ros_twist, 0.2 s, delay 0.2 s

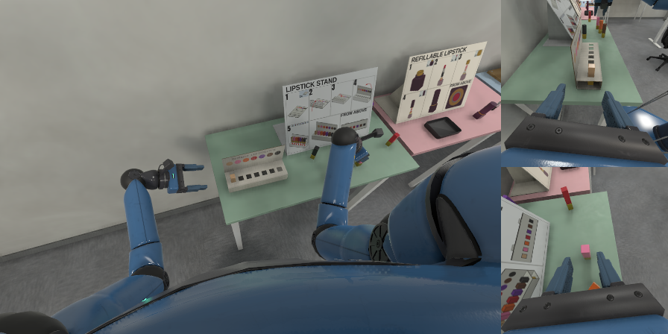R 452 -557 105, 10 -66 -74, -99 -14 0, 46. L 503 70 97, 7 -89 -45, -98 1 -17, 69. Base. Camera 96 -16 797, 50 -13 -86, -24 -97 0

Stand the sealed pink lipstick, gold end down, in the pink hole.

right_twist: {linear: {x: 0.001, y: -0.052, z: -0.057}, angular: {x: 0.00, y: 0.00, z: -0.26}}
right_gripper: {position: 0.040}
left_twist: {linear: {x: 0.000, y: 0.000, z: 0.000}, angular: {x: 0.00, y: 0.00, z: 0.00}}
left_gripper: {position: 0.069}
cmd_vel: {linear: {x: 0.000, y: 0.000}, angular: {z: 0.00}}
